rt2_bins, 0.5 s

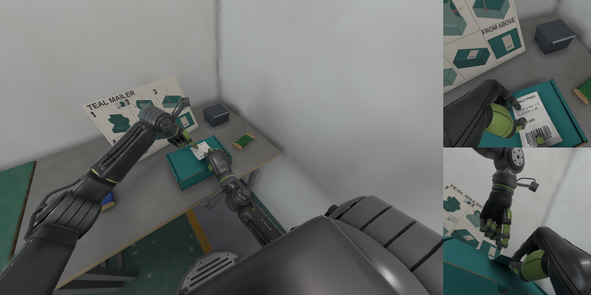R 477 -141 106, 87 8 -48, 49 -5 87, 0, tips 15 39 124, 17 49 125, 6 45 63, -10 43 56, -22 42 51. L 536 -108 121, -28 -50 -82, -92 -11 38, 7, tips 15 -31 125, 15 -62 125, 6 -43 74, -10 -40 66, -21 -39 59. Base. Camera 94 -34 576, 62 -28 -74, -42 -91 0

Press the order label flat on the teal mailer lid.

0 128 128 128 128 128 128 255 128 128 128 128 128 128 128 128 128 128 128 128 128 128 128 130 113 99 128 128 128 235 128 128 128 128 128 128 128 128 128 128 128 128 128 128 128 128 128 128
